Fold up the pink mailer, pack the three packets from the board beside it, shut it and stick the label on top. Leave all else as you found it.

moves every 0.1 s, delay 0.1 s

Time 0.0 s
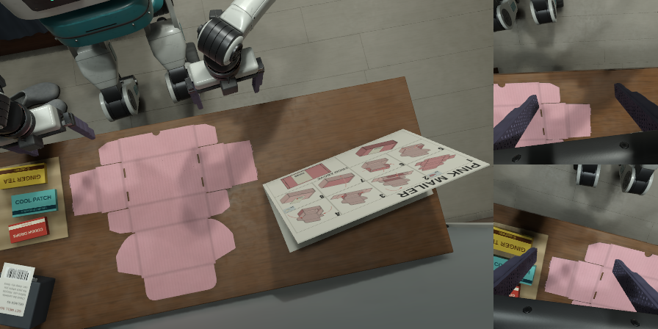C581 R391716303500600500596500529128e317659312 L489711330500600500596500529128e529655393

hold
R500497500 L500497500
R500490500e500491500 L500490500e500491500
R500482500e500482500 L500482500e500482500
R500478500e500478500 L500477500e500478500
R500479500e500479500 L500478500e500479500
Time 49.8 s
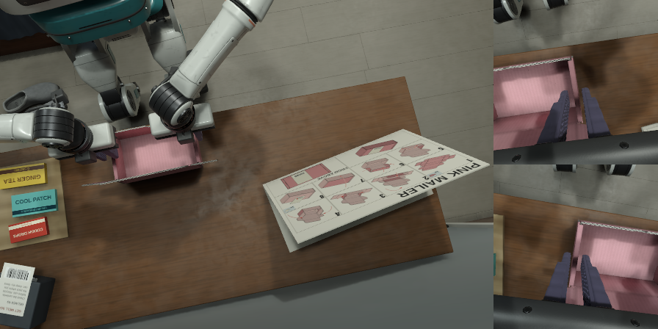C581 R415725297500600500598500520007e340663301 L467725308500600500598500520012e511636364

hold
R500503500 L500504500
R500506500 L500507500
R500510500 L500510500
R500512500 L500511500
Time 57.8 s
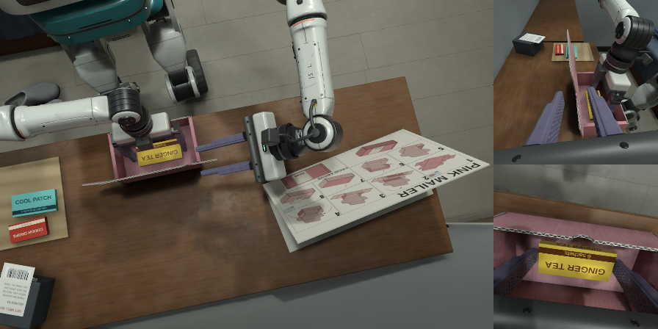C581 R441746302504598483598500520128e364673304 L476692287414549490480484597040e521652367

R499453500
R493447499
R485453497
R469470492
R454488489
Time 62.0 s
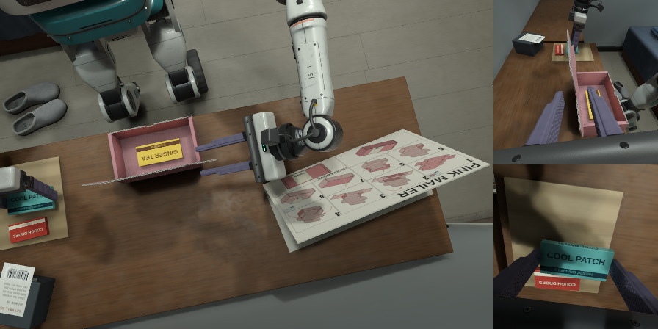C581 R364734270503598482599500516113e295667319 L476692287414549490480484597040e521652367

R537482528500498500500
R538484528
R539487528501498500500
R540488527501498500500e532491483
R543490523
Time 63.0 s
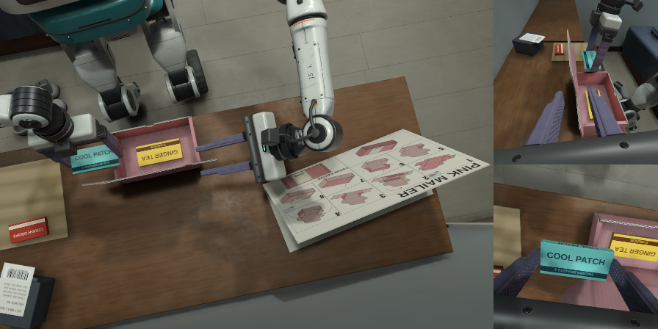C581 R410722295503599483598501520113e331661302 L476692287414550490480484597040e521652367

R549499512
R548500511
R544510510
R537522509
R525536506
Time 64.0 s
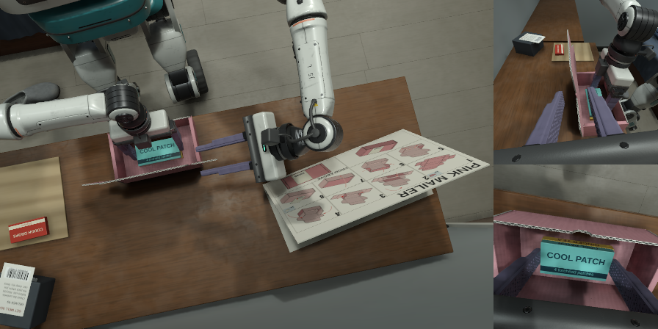C581 R441742302504599483598500521114e364671304 L476692287414550490480484597040e521652367

hold
R500500500
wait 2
R500477500500500500494
R498455499
R488452497
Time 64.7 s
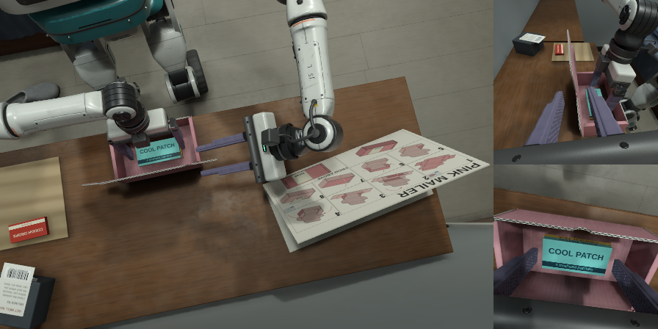C581 R441736302504598483598499521125e364669304 L476692287414549490480484597040e521652367

R476461495
R463478491500500501496
R453493489
R448500487
R447502487
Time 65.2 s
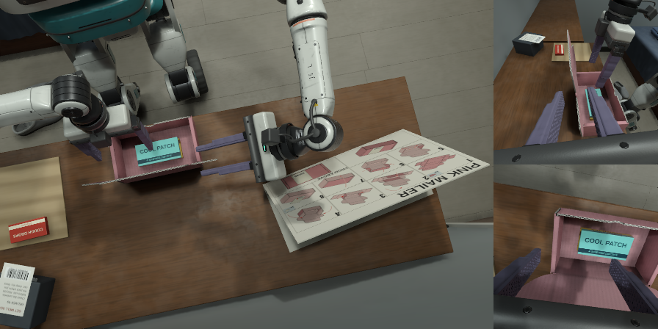C581 R423722298504598482598500521115e349660301 L476692287414549490480484597040e521652367

R447502488
R448502488
R450502484
R452503479
R457505472
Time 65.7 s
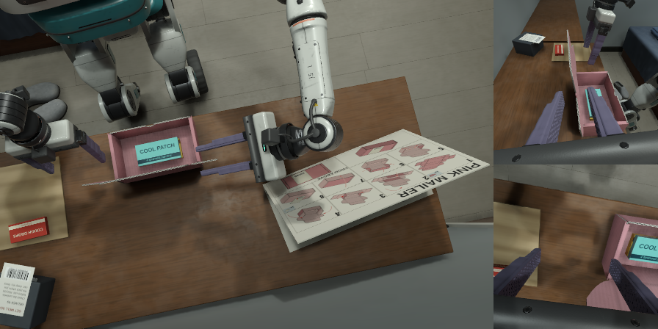C581 R394723290504598483598500521115e319662305 L476692287414549490480484597040e521652367

R461507465
R463508462500499500500
R464508461
R464507461500499501500
R464508461
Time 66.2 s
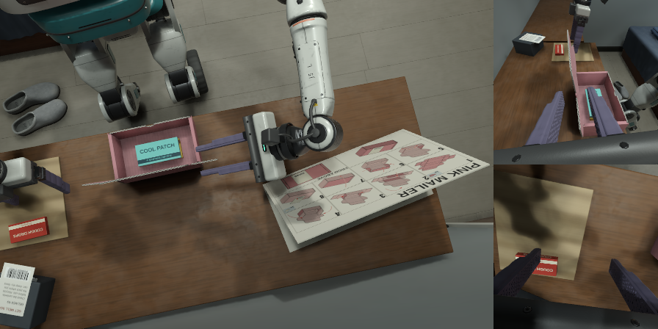C581 R373727270505599484597499522115e303665313 L476692287414549490480484597040e521652367

R465508461
R467507464499499500500
R480504478
R494501493
hold
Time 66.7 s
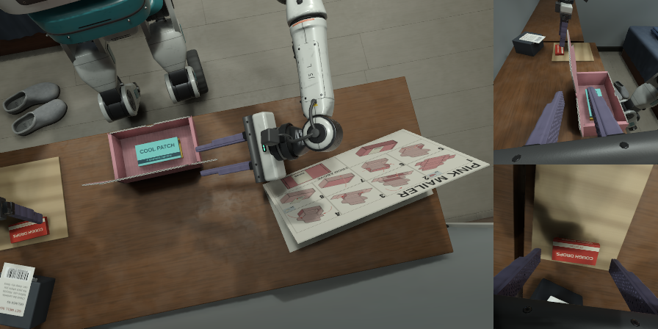C581 R357730254505599484597499524115e299666316 L476692287414550490480484597040e521652367

hold
hold
hold
R501514497
R501528495
R501534494
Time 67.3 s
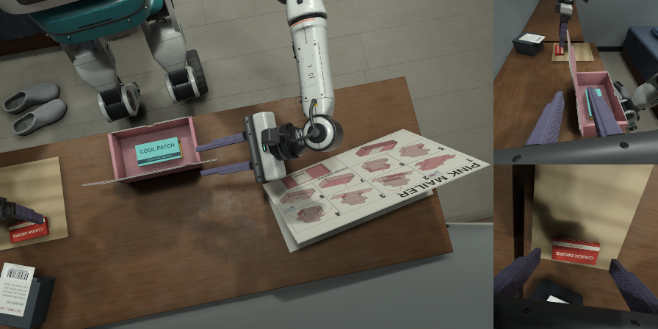C581 R358732253504599483597500524115e300667315 L476692287414549490480484597040e521652367

R501531495
R501519497
Re501499499
hold
R500499500499500500494
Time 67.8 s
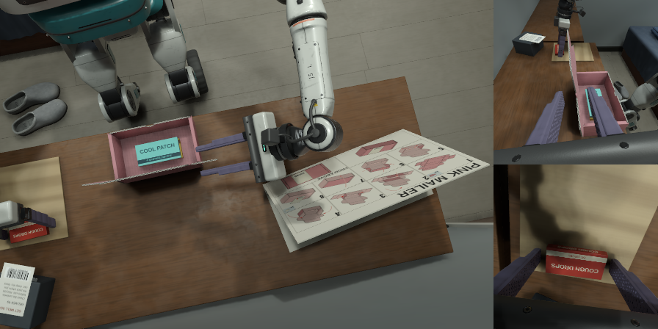C581 R358745251504599484597500524115e302671314 L476692287414550490480484597040e521652367

hold
hold
hold
R500500500501500500494
hold
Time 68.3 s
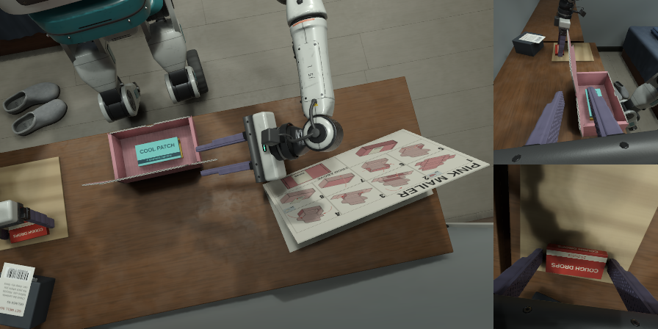C581 R358745251504598483597500524109e301671315 L476692287414549490480484597040e521652367

R500500500500500500494
hold
R500500500500500500494
hold
R500500500500500500494
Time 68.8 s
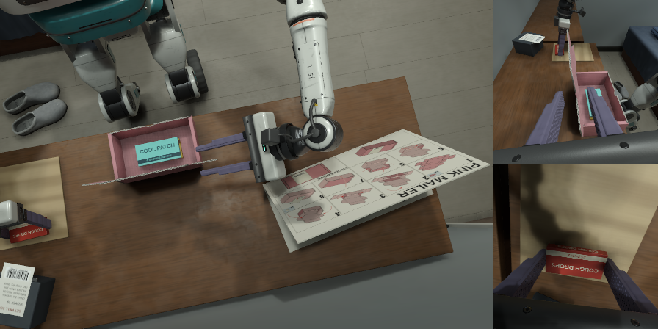C581 R358745251504599483597500524094e301671314 L476692287414549490480484597040e521652367

hold
R500500500500500500494
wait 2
R505478504
R512459511500501500500
R521463524
R529479536
R532487541500501500500
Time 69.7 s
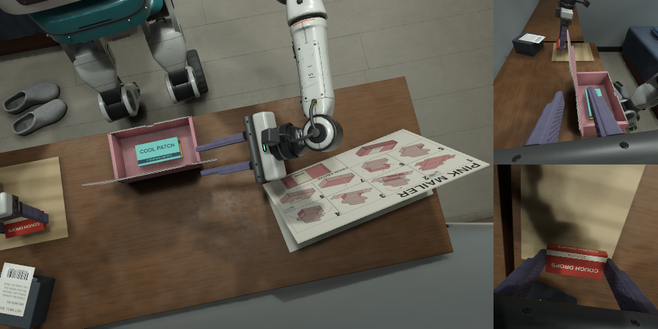C581 R363732257504598483597500523094e301667314 L476692287414549490480484597040e521652367

R533488543
R533488543e511493492
R533489542e516492491
R536490540501501500500
R540491536
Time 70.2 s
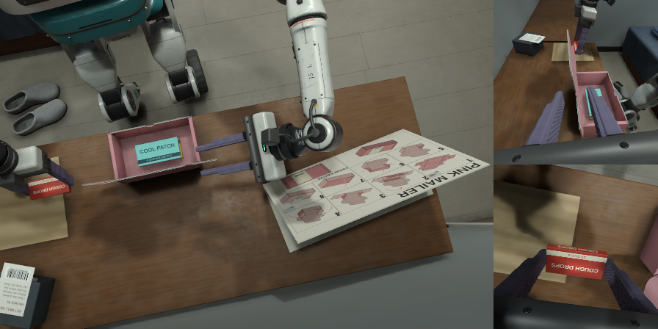C581 R381725280504598482598500522094e306663311 L476692287414549490480484597040e521652367

R546494528
R550497520501500499500
R552498515
R553498513
R554499513
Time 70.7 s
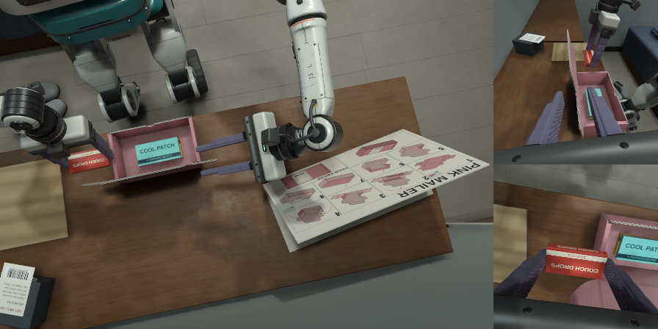C581 R407722294503599483598500520094e330662303 L476692287414550490480484597040e521652367

R553500513
R552503512
R549509511
R536527508
R520542504
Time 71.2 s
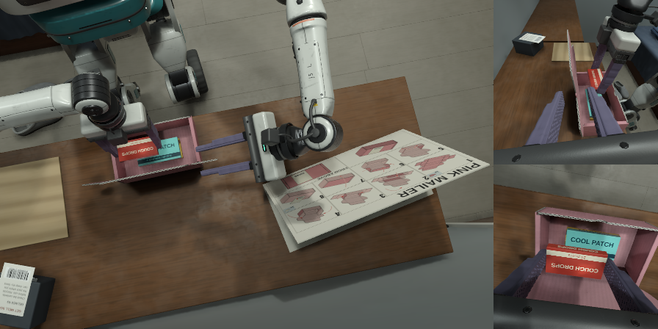C581 R436724301503599483598501520094e359662303 L476692287414550490480484597040e521652367

R508538501
R502525500500500499511
R500512500
hold
hold
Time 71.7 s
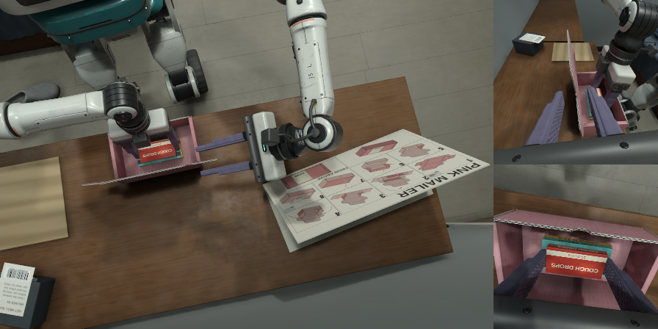C581 R441739302504598483598500520094e364670304 L476692287414550490480484597040e521652367

hold
hold
R500482500
R499464500501501499494
R497459502507509495500
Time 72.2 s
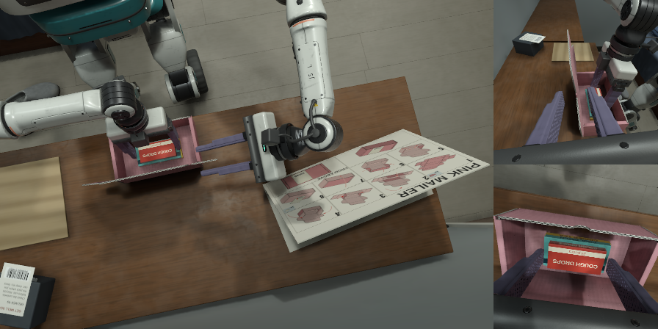C581 R441734302504598483598499520105e364668304 L476692287414549490480484597040e521652367

R493464503514517490500
R482474501517521487494
R470485499518521486500
R463492499518521487494
R460495498517521487500
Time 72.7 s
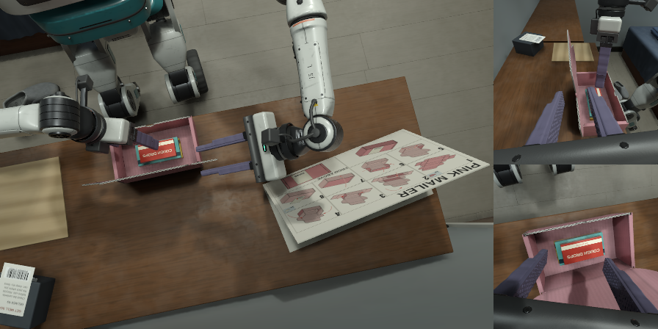C581 R431719303524597505596477484087e345667301 L476692287414549490480484597040e521652367

R459496498517521487494
R459496499518521487500
R460496498518521487494
R461495496517520487500e439507535
R463495490517520487494e447503537
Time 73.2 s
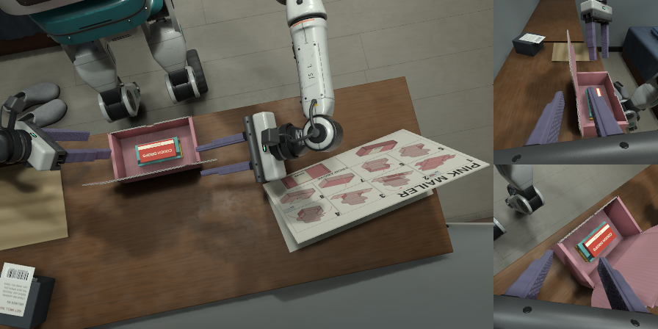C581 R409717301553583520572468439075e308677312 L476692287414549490480484597040e521652367

R467495483517521487500e458501535
R473495476517521487494
R479494470517521487500
R489494467517520487494
R499494465517520487500
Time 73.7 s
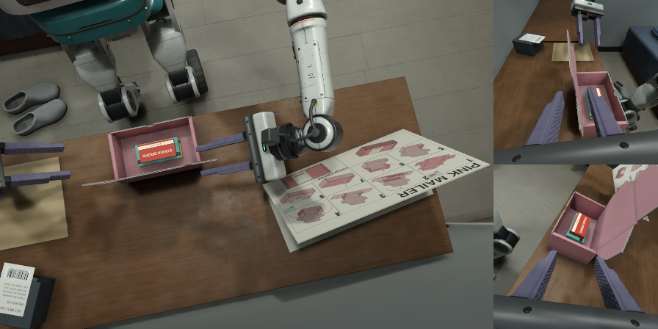C581 R394713289579559516533480408058e286678329 L476692287414549490480484597040e521652367

R509494464517521487494
R515494464517522487500
R518494464517522487500
R517494466515520488500
R510497479509512492500
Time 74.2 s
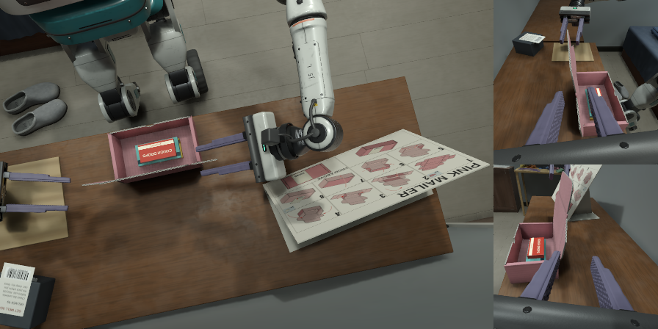C581 R400710269594535496492509401051e287683330 L476692287414550490480484597040e521652367

hold
hold
hold
hold
hold
R505501495502500501500 L485508497502500500500
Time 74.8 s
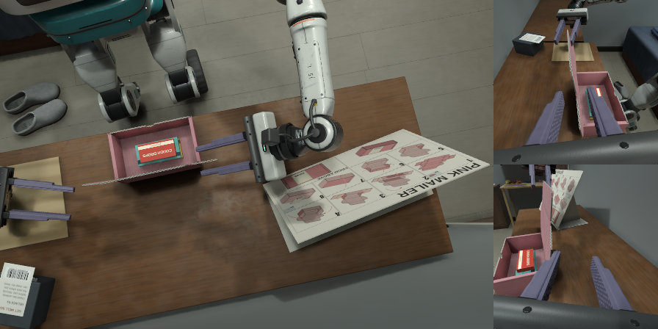C581 R401709266595531491486515402051e288685329 L476692287414549490480484597040e521652367

R511502491503500501500 L471515495503500501500
R514501493502500500500 L466518495502500501500e496502494
R515499498 L467518496
R516497502 L467518497
R515497503 L469518497
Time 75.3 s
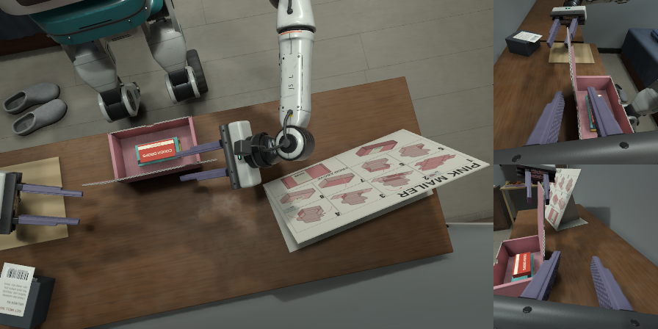C581 R407710263595531492486518403051e293686325 L463699285413549492480481596040e519654365

R509498502 L481511498
hold
hold
L501500500500500500460
hold
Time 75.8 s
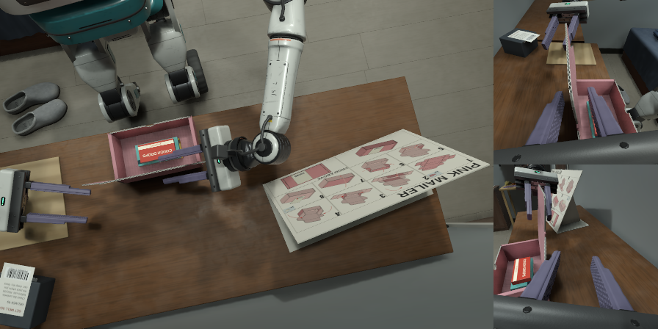C581 R411709264595532492486517403051e295687323 L454704284413549492480481596040e518655363

hold
hold
hold
hold
R500500502
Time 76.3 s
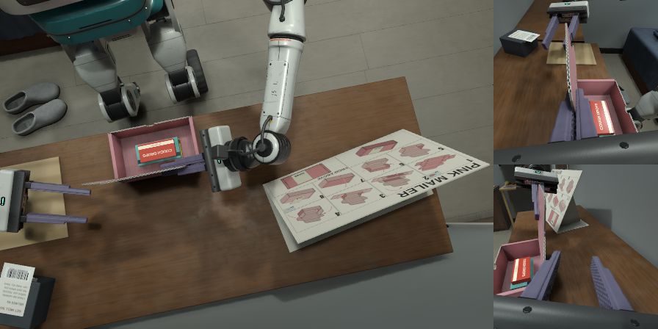C581 R411709264595531492486518403051e295687323 L454704284413549492480481596003e518655363

R497501510
R495502519
R497502521
R501502521e491494507
R506503519501497500500
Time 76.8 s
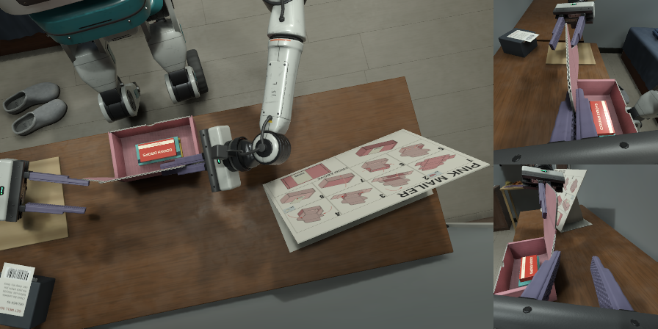C581 R410709271595531491485517403051e290685327 L454704284413549492481481596003e518655363

R511503518501493499500
R516503516501490499500
R519502514500489498500
R520500513500488498500
R521500513501487498500
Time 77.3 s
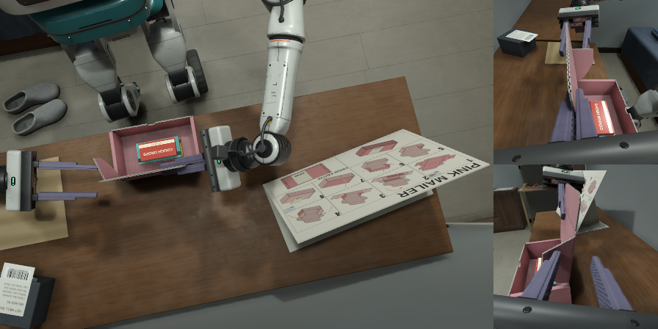C581 R416710279596529503498519402051e293688325 L454704285413549493481481596003e517656363

R522499509500486498500
R522499503500487498500
R521499498500492498500
R520499495
R519502497
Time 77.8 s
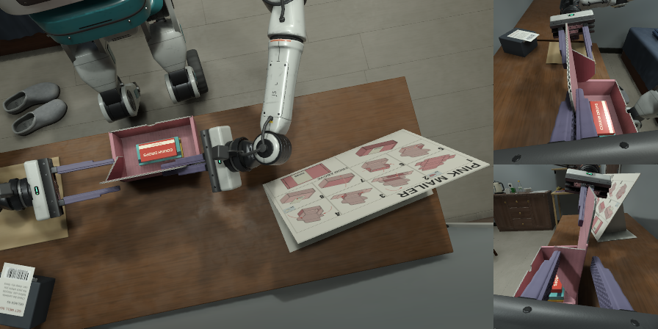C581 R427710282593526525520519404051e308693316 L454705284413549492480481596003e518655363

R517504500
R510504501
hold
hold
R500500500500500500460
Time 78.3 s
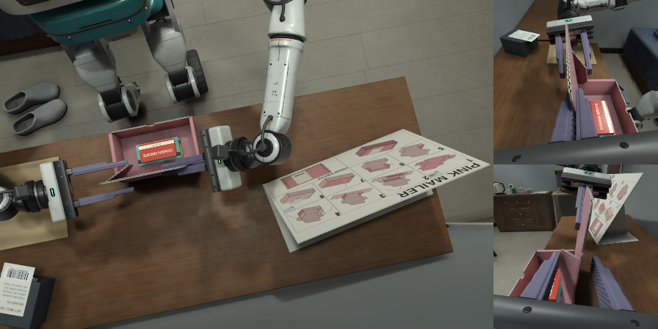C581 R433711282594525525520519404052e313694314 L454704284413549491480481596003e518655363

R500500499500500500460
R500500499500500500460
hold
R499500499500500500471
hold
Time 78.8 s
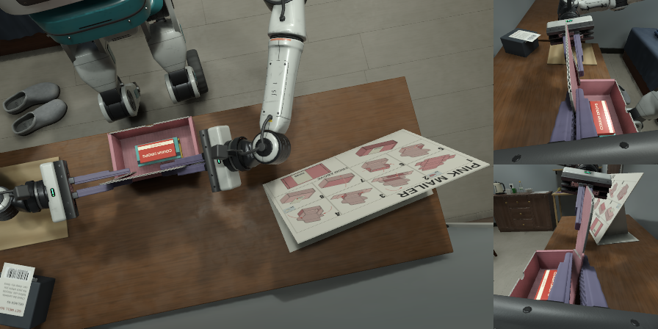C581 R433711282593525525521519404010e313694314 L454704284413549491480481596003e518655363

hold
hold
L500499501500500500540
L500499501500500500540
L501500501500500500540
L501500500500500500535
